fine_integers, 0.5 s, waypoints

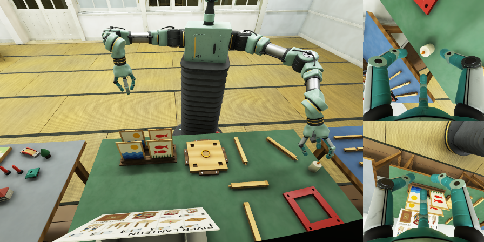R 441 -406 270, 0 1 -100, 0 100 1, 38, tips 0 -29 147, 22 13 147, -22 13 147. L 610 567 122, 32 36 -88, 6 -93 -36, 76, tips 0 47 147, 40 -23 146, -40 -23 147. Base. Camera 1188 10 763, -73 -11 -67, -15 99 0
44125,-40622,27026,-46,-31380,-83,3769,0,-2939,14688,2210,1287,14701,-2208,1289,14701,61002,56717,12182,-27306,-34,-4728,7641,0,4664,14668,3991,-2283,14639,-3967,-2326,14671,0,0,0

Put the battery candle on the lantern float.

44181,-40688,26991,-38,-31396,-11,1995,0,-2403,14683,2099,1216,14700,-2097,1219,14700,61559,58538,9601,-26880,-44,-5170,7830,0,4712,14674,4097,-2315,14673,-4080,-2403,14675,0,0,0
